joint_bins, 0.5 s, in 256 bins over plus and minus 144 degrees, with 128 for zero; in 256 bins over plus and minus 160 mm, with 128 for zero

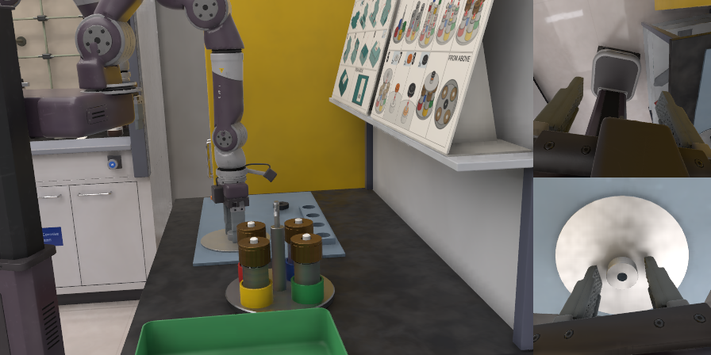R joints 76 31 76 74 15 -1 145, 121 -436 26, -1 1 -100, -82 -57 0, 55. L joints -27 35 13 102 0 29 27, 413 4 231, 0 0 -100, 0 -100 0, 94. Torso joints 893. Base. Camera -1024 -873 442, 93 29 -23, 29 -96 -4

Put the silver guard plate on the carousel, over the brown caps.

128 129 126 129 128 128 128 0 128 128 128 128 128 128 128 255 128 128 128 128
